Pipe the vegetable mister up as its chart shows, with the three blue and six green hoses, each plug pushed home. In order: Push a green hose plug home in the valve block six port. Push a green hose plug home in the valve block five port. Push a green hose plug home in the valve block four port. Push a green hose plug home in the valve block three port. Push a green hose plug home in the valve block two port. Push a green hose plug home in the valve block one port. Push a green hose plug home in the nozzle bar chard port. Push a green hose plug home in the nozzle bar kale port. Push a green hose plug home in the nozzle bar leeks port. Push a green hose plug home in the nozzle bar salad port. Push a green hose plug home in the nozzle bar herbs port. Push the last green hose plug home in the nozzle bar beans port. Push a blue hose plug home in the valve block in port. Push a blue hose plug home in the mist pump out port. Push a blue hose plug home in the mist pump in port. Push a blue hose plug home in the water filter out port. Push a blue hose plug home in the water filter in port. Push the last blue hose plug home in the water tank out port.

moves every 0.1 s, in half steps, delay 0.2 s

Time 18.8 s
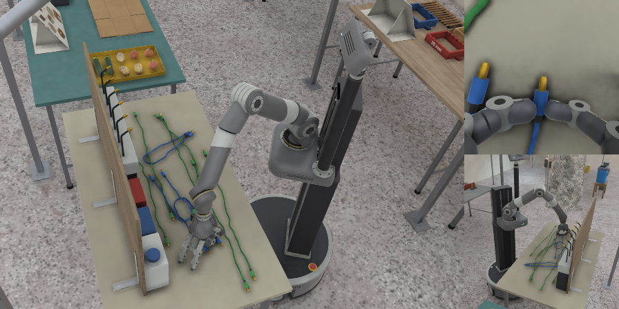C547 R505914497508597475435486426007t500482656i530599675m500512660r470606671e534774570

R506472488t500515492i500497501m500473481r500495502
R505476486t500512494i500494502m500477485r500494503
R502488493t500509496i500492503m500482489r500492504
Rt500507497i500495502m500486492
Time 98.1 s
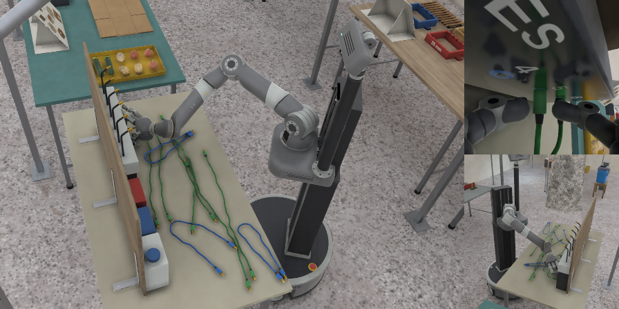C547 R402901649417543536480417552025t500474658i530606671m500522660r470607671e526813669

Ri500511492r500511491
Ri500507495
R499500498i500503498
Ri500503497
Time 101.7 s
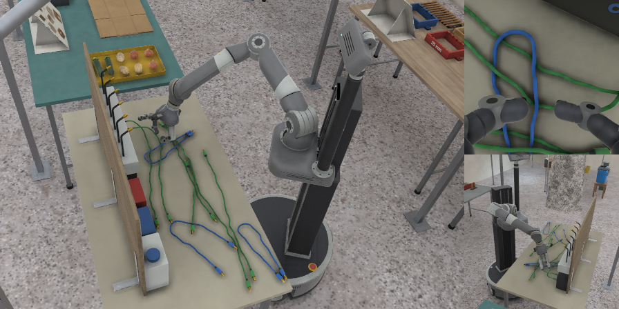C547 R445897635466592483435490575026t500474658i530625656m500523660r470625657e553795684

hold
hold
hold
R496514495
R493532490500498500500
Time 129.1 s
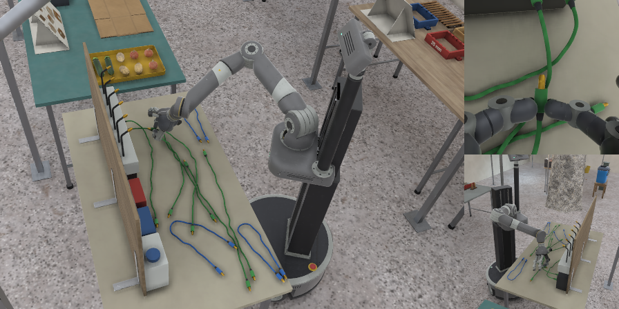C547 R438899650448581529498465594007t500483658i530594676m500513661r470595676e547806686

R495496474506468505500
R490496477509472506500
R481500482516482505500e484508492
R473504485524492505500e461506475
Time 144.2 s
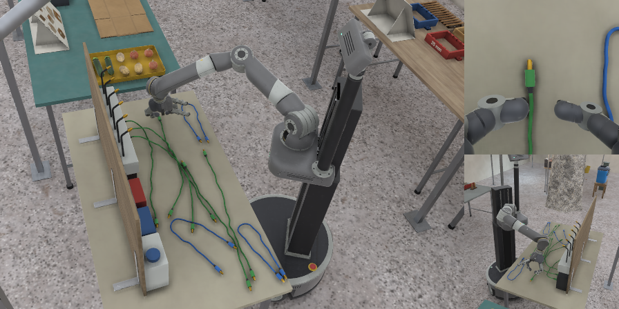C547 R445900678502593537596488525027t500474658i530625657m500524660r470623659e535807676

R490520510500494500500
R485534517500492500500
R483542521500490500500
R489544519500492500500
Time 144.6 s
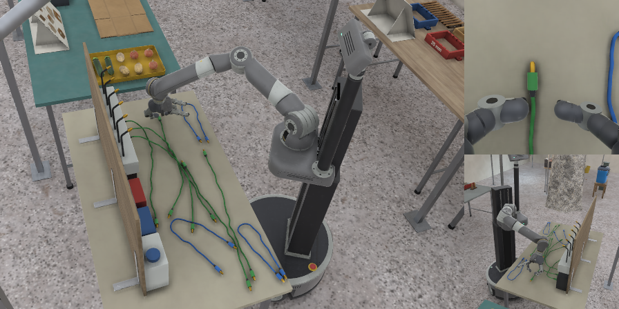C547 R443903680501593537595488527027t500474658i530625657m500524660r470623659e535808676

R494536515501496502500e499532508
R497528510
R501524504
R500516500
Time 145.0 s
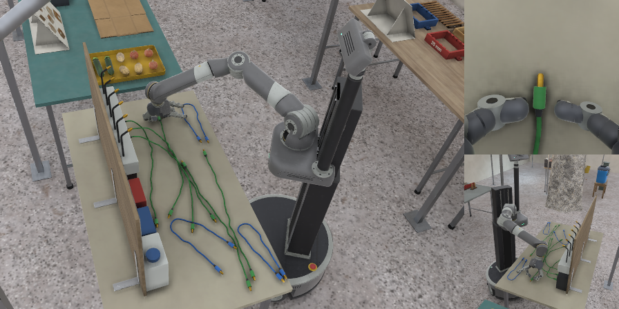C547 R441912683500593537594488532027t500474658i530625657m500524660r470623659e533816677

R502510499
R502510499
Rt500499502
Rt500503501m500495500r500502498
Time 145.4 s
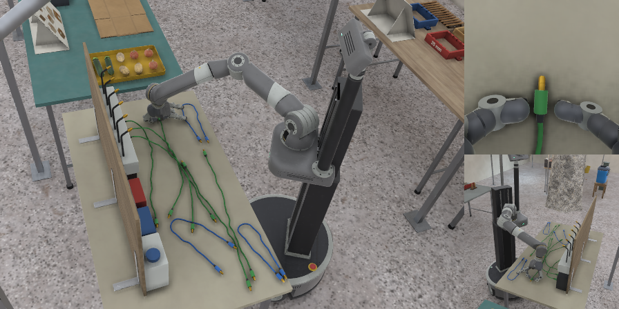C547 R441914684499593538594489532025t500475656i530625657m500524660r470623659e533818677

hold
Rm500495500
Rt500502501m500495500
Rm500495500
Rt500497501m500495500
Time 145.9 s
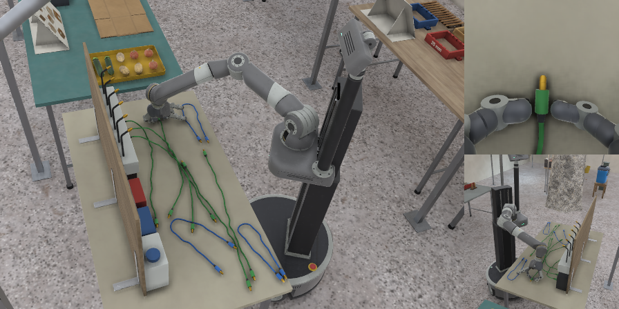C547 R441914684498593537594489532019t500478656i530625657m500519660r470622659e533818678

Rm500495500
Rt500497502m500495500
Rm500495500
Rm500495500
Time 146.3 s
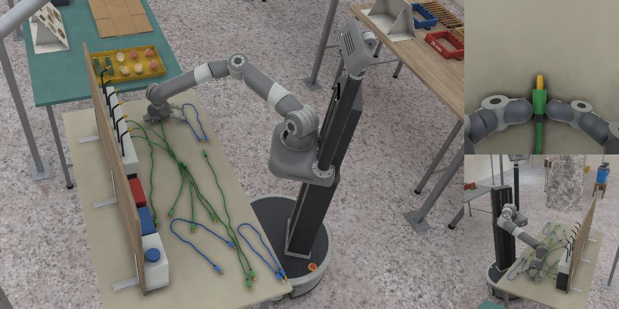C547 R441914684498593537594489532013t500478656i530625657m500514660r470622659e533818678

Rt500507499i500498501m500490494r500501499
Rt500514495i500495504m500479486r500498502
Rt500521490i500493506m500472478r500494505
Ri500492506r500492507
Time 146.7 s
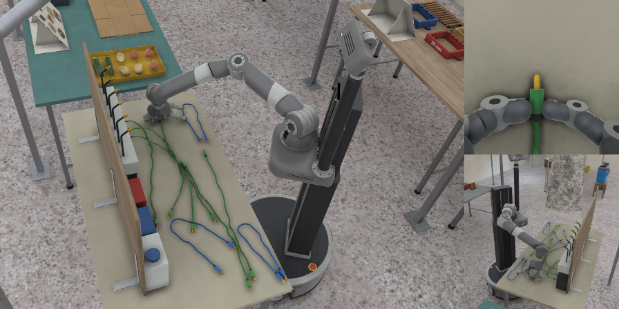C547 R441914684498593537594489532009t500478656i530624658m500510660r470622660e533818678

Ri500492506m500471478r500491506
Rt500520489i500492506m500470478r500493505
Ri500492505r500492505
Ri500492505m500470477r500492505
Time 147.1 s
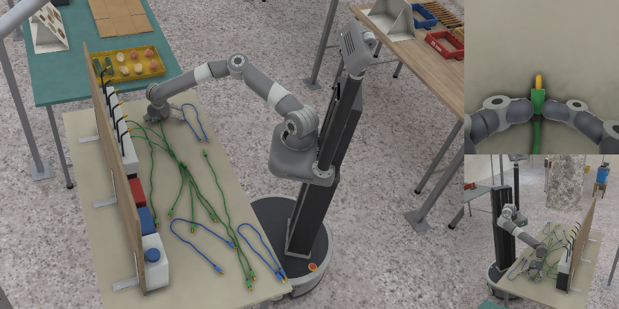C547 R441914683498593537594489532007t500479657i530615665m500510660r470614666e533818677

Ri500492505r500492505
Ri500492505r500492505
Ri500492504r500492505
hold
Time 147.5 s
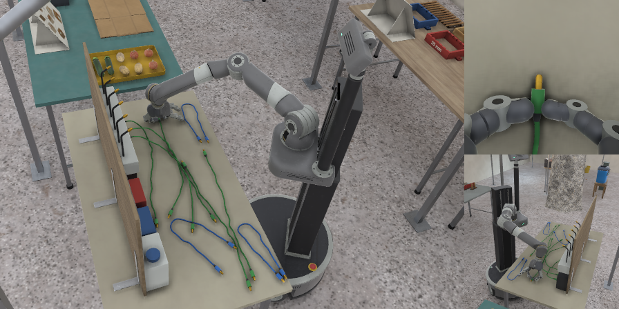C547 R441914684499593538594488532007t500480657i530605671m500510661r470611668e533818677

hold
Ri500497501r500492505
R501504502
R501494502
R500478500502498503500
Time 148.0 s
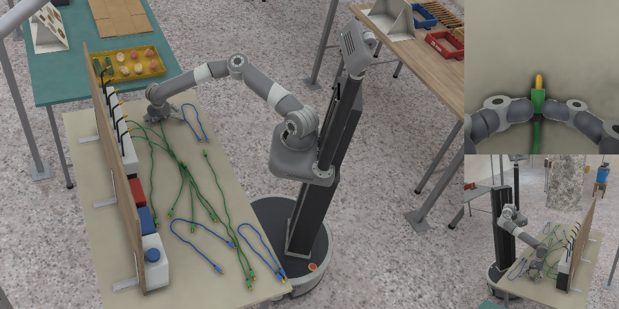C547 R441914684500593538594488532007t500480657i530597675m500510661r470610668e533818677

R500460497506496505500r500493504
R501454492510492503500t500518489i500499501m500471478r500495502
R503458480510484500500t500515492i500496502m500476483r500495503e510472500
R501472479507482500500t500512494i500493503m500481487r500493503e507484502
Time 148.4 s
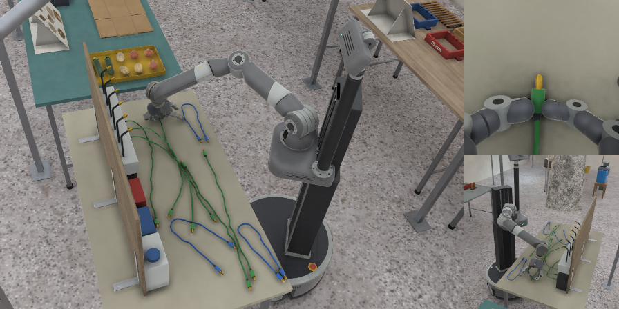C547 R441909684498592540594488533007t500480658i530595676m500510661r470603673e534814677

R500486490t500509495i500495502m500484490e503490500
Ri500499500r500498501
Ri500503499r500498500
Ri500504498r500499500
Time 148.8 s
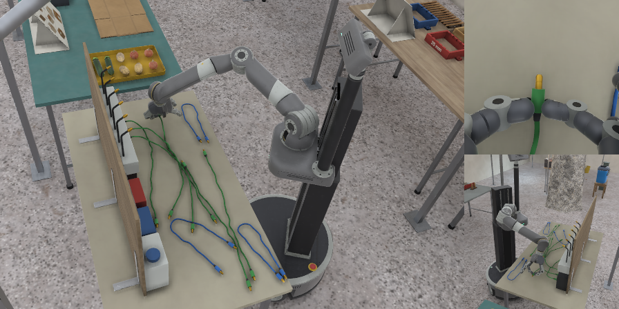C547 R441902680493589544590486541007t500480658i530590678m500510661r470594677e535809677

hold
R500498490502492499500
R502492473503478498500
R502486460506468498500
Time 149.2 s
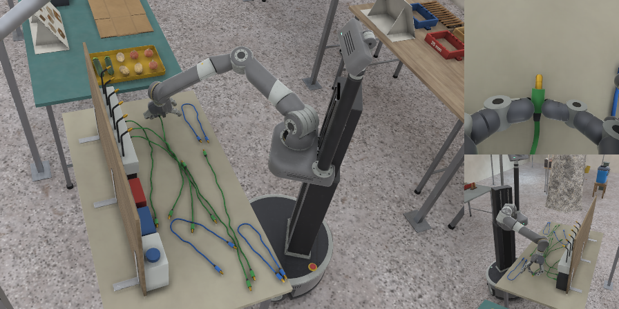C547 R441903680494590544590486541007t500480658i530593677m500510661r470593677e535809677

R503486458508464497500t500511495i500501500m500483489r500501499
R502490460506464495500t500513494m500480487e510494507
R502494460505464496500t500514492m500477484e510502510
R501496459506464498500t500516491m500475482r500501500e509502508
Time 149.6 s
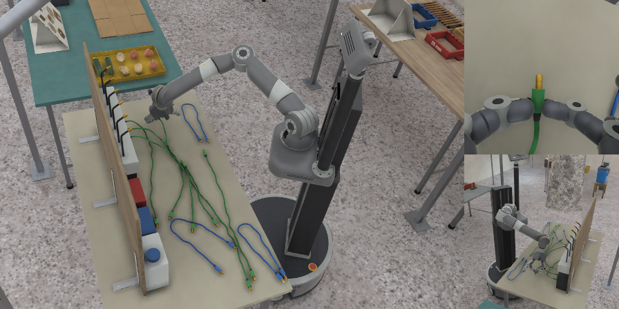C547 R441900673486588546579482559007t500480658i530594676m500510661r470593677e537806678

R502498456506464498500t500518489m500472479e508500507
R503498458506466498500t500520487m500470476e509500508
R502500460507466500500e509502508
R501500459507464500500e510504510
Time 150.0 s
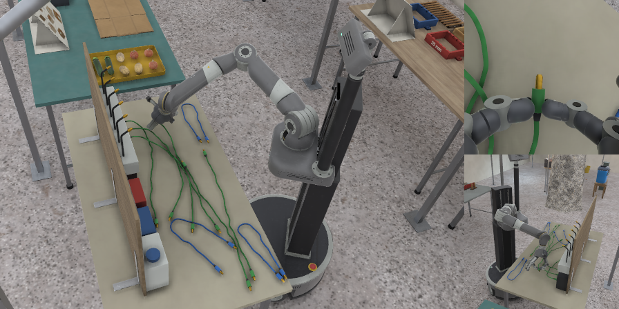C547 R441899664475586544559477577007t500480658i530595676m500510661r470595676e539806679

R503500458506464501500e510506510
R503500458506466501500e511506511
R502500460506464501500e513508513
R501500459507464502500e513508513
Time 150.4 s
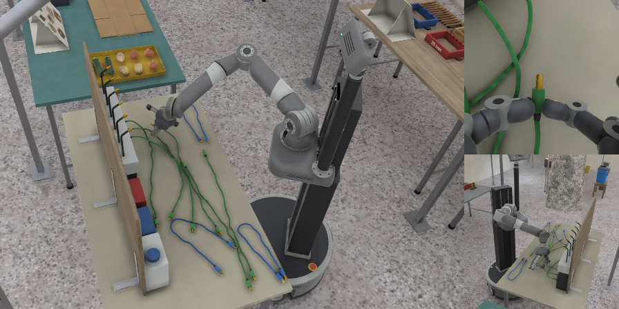C547 R441899654464584541536472589007t500480658i530595676m500510661r470595676e541807681

R501500459507464502500e509514511
R503498458507464502500e514512515
R501498459505464504500e513514513
R501496459505464504500e513514513
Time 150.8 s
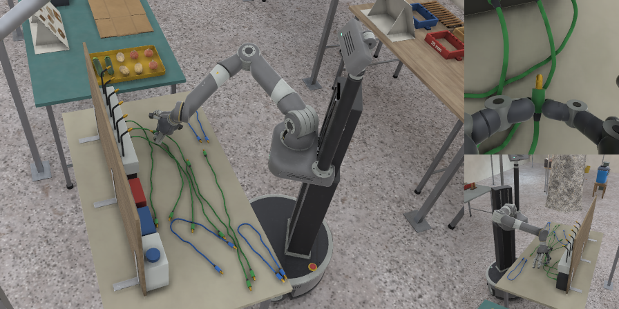C547 R442899645453581534511467594007t500480658i530595676m500510661r470595676e543809684

R501496459505464504500e513514513
R502496460505466504500e511514511
R500496460506466505500
R492498466512474506500
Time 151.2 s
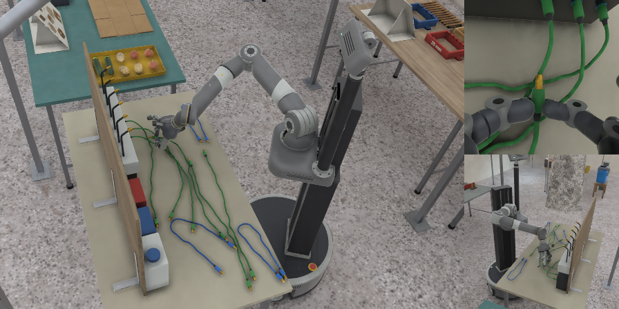C547 R442898636443579523486463592007t500480658i530595676m500510661r470595676e546811687

R482502476521484504500
R471506485528494504500t500518488i500499500m500471478r500499500e451498462
R464506490531500504500t500515491i500496501m500476483r500496502e437502447
R461508492535504506500t500512493i500494502m500481487r500494502e431500437
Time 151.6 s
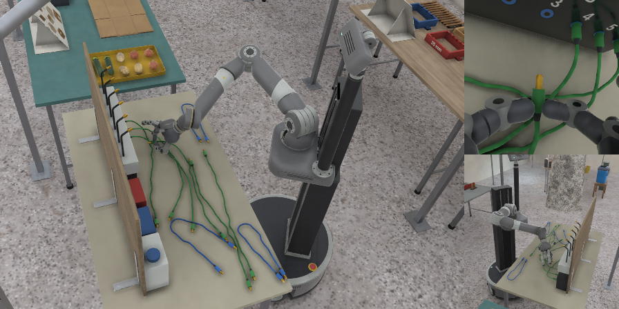C547 R440898628437575520470453583007t500480658i530595676m500510661r470595676e544812685

R461506492536506508500i500498501m500480487r500497501e430500428
R461506492533508507500t500514491i500501500m500477484r500501500e434508427
R462506494533508507500t500516490i500503499m500475482r500504499e440514428
R469506496529506505500t500518489i500503499m500472479r500503499e451516436
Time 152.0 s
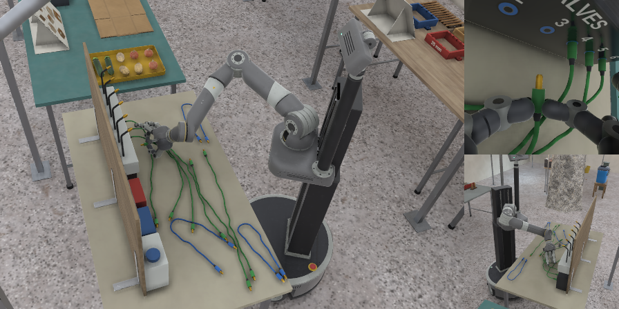C547 R431899627434565538473432568007t500480658i530590678m500510661r470590678e530812672

R479504496521504504500t500520487m500470476e466512453
R489502499512504503500t500518488m500471478e481512475
Rt500517490m500474481e491506489
R500500500501500502500t500513492i500496501m500479485r500496501
